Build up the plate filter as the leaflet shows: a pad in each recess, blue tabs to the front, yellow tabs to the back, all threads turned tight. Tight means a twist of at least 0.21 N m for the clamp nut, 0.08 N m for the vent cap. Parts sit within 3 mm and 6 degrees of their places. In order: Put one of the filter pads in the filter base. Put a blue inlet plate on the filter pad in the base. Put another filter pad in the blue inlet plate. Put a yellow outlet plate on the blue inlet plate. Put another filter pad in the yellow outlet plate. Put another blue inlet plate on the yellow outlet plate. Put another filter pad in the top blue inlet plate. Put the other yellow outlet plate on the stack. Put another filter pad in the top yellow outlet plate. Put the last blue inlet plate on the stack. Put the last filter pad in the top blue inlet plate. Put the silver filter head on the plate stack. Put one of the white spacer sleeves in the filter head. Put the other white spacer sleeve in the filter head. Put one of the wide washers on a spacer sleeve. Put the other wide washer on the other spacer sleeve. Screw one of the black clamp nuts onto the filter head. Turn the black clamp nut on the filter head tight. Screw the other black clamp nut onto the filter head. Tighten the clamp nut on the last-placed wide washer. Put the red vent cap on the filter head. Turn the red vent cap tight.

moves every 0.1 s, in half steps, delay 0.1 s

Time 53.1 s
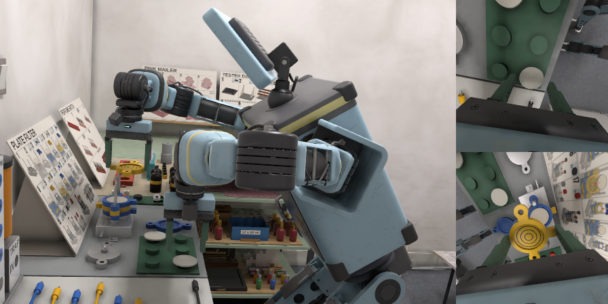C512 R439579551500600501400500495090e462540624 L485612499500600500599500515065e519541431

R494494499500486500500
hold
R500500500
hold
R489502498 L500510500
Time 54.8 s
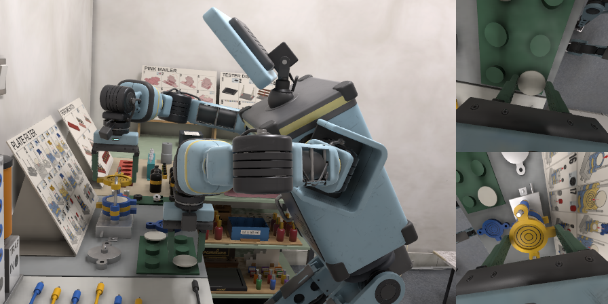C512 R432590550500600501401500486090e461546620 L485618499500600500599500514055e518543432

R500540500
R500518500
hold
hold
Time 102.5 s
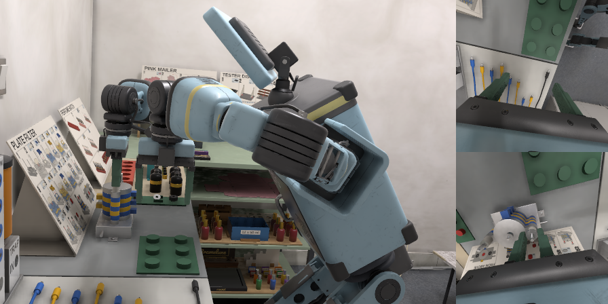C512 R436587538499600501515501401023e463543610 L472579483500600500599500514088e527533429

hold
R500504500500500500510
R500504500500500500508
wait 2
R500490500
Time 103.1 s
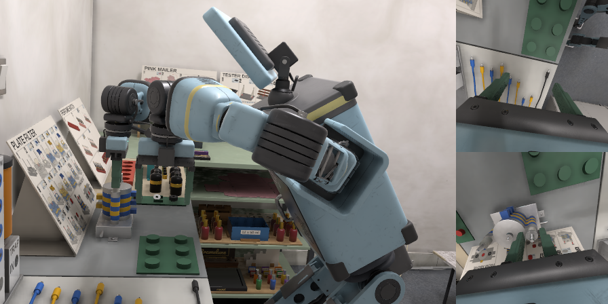C512 R436588538499600501515501401031e463544610 L472579482500600500599500514088e527533429

R500474500
R500464503
R501462504
R505474524
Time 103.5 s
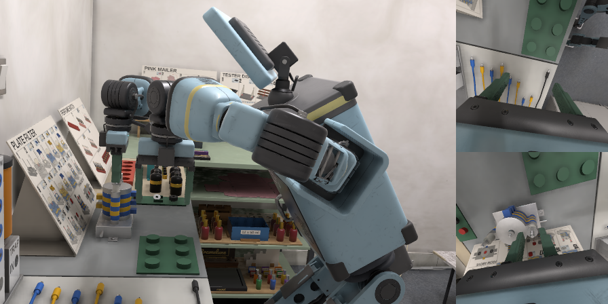C512 R436583538499600501515501401031e464541609 L472579482500600500599500514088e527533429

R510490552
R516510580e490500589
R519526595
R520538604
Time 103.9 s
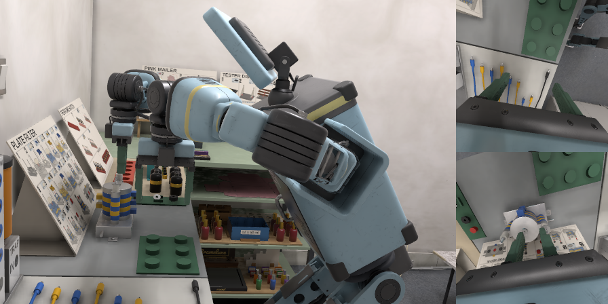C512 R438581548499600501515501401031e462540620 L472579482500600500599500514088e527533429

R520544604
R520548604
R521546601
R522548602
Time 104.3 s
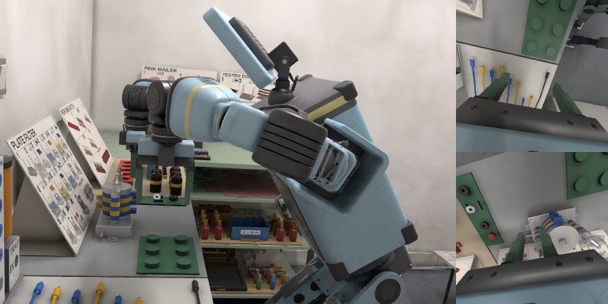C512 R442590570499600500515501401031e463545644 L472579482500600500599500514088e527533429

R520546604e537520599
R520548604
R522546602
R522548602
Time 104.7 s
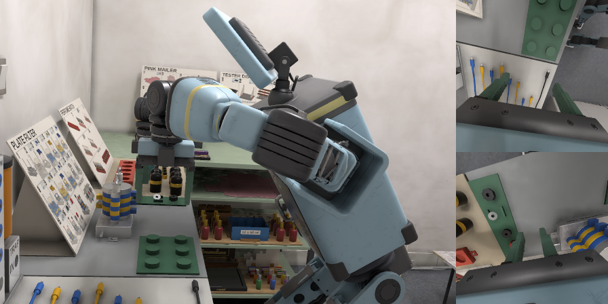C512 R446600593499600500515500401031e471551666 L472579483500600500599500514088e527533429

R520548599
R518546586
R513540562
R507528534
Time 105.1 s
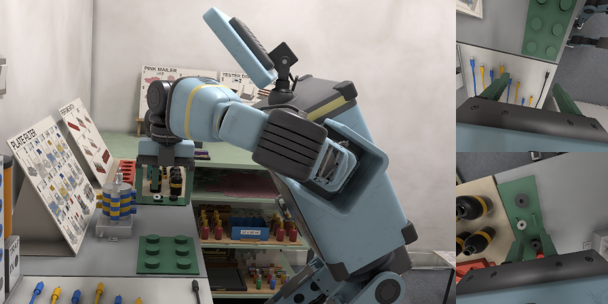C512 R450609611500600500515500401031e484556683 L472579483500600500599500514088e527533429

R502514513
R500504503
hold
hold
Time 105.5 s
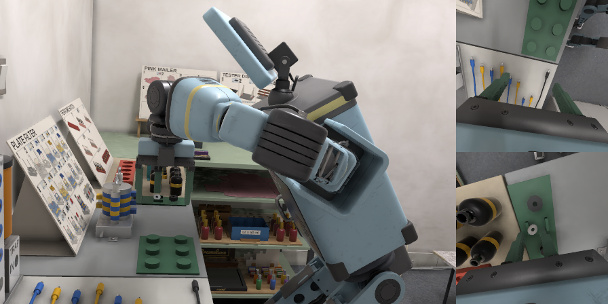C512 R451614618500600500515500401031e487558687 L472579482500600500599500514088e527533429

R500500500500546500500e498496497
R499500498500590500500
R499498498500608500500
R500498500500608500500e500498500
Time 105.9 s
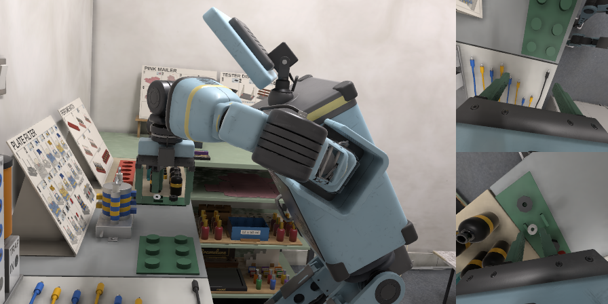C512 R451614618500600501473501404031e487558687 L472579482500600500599500514088e527533429

R500500500500610500500
R500500500500610500500
R500500500500610500500e499500498
R500500500501602502500
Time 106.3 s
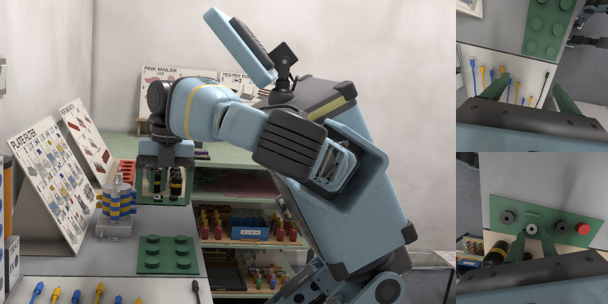C512 R451614618500600501412500453031e487558686 L472579482500600500599500514088e527533429

R500500500512566503500
R500502500522524504500
R499502496527504503500
R501500492530500503500
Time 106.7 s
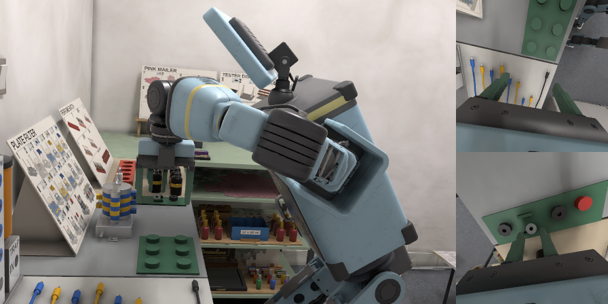C512 R451614618499600509400500490031e484557684 L472579483500600500599500514088e527533429

R502500489530500503500
R502500489528498502500e460486445
R502500489528498502500e463476445
R502500489530500503500e465470444
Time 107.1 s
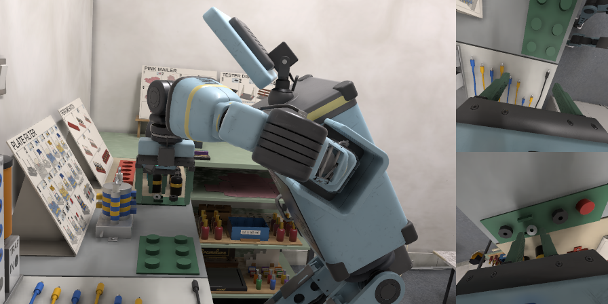C512 R451614616496594533401500490031e475556673 L472579482500600500599500514088e527533429

R501500494530500503500e469466443
R500496497527500503500e475466449
R499496498516500501500
R500500500
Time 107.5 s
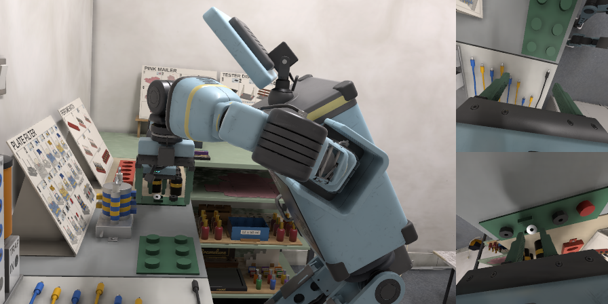C512 R452614614494586551401499490031e469549661 L472579482500600500599500514088e527533429

hold
R501502502500500500500
hold
R500510507494496499500e507492513
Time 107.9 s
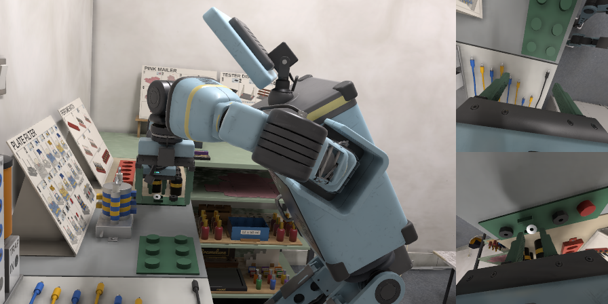C512 R452614615494585552400500490031e468549660 L472579483500600500599500514088e527533429

R499518516489492498500e514486527
R500520517492494499500e513488525
R499516513
R499516506
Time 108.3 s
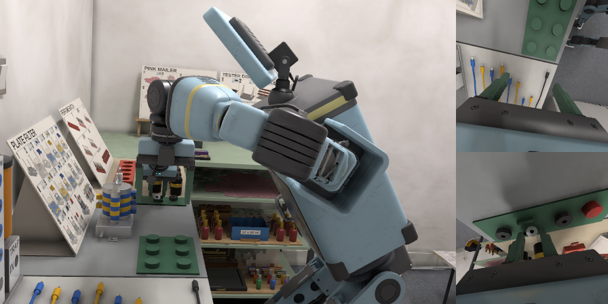C512 R451617617493588547401500486031e470547664 L472579483500600500599500514088e527533429

R499512506
R500506503
hold
R500504503500500500485
